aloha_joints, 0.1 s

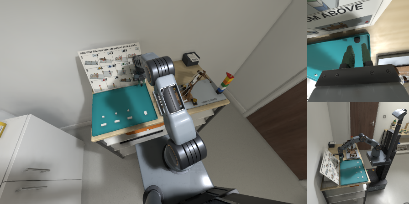R joints -5 51 72 0 57 6, 627 50 59, 0 0 -100, -2 -100 0, 22. Torso joints 466. Base. Camera 8 145 682, 54 -17 -82, -30 -95 0
[-0.088, 0.891, 1.252, 0.000, 0.996, 0.107, 0.23, 0.466, 0.000, 0.000, 0.000]

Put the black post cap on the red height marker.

[-0.087, 0.900, 1.253, 0.001, 0.985, 0.108, 0.23, 0.466, 0.000, 0.000, 0.000]
